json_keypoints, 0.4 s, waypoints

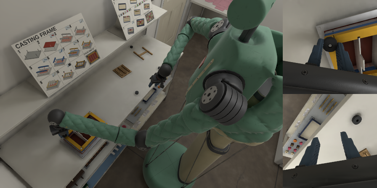R 386 -254 933, 28 -8 -96, 76 63 17, 45. L 799 328 899, 0 0 -100, -71 -70 0, 27. Base. Camera 308 741 2027, 10 -62 -78, -95 -29 12
{"right": {"points": [352.3, -244.5, 1047.4, 361.4, -274.8, 927.2, 410.5, -234.2, 938.1]}, "left": {"points": [799.7, 328.0, 1019.2, 782.6, 311.2, 899.3, 816.2, 344.4, 899.2]}, "base": [0.0, 0.0, 0.000]}

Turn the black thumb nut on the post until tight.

{"right": {"points": [352.1, -244.2, 1047.5, 361.2, -274.4, 927.3, 410.4, -233.8, 938.2]}, "left": {"points": [801.4, 328.0, 1020.1, 779.8, 322.2, 900.1, 822.0, 333.8, 900.0]}, "base": [0.0, 0.1, 0.001]}
